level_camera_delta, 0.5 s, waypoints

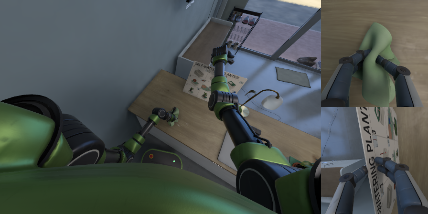R 462 626 650, 29 96 -2, -52 14 -84, 2, tips 0 -8 145, 12 9 147, -12 14 147. L 107 860 372, 27 84 47, 81 7 -58, 8, tips 0 9 144, 12 -14 149, -12 -20 144. Base. Head 11 62. Camera 886, 0 88 47, 100 0 0

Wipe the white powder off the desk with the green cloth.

R500503500502500499498t500524485i500491497m500483493 L405501544500499500492t500480489i500526488m500505499 B500500500
